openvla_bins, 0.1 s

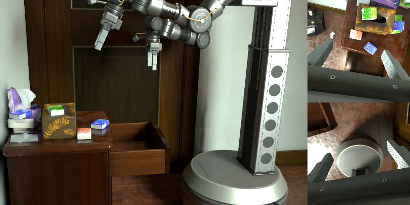R -10 -186 1774, -3 96 27, -20 -27 94, 110. L -200 -208 1268, -43 89 17, -17 -27 95, 98. Camera 1092, 3 -96 -27

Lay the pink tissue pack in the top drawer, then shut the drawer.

128 135 130 128 128 128 255 128 135 130 128 128 128 227
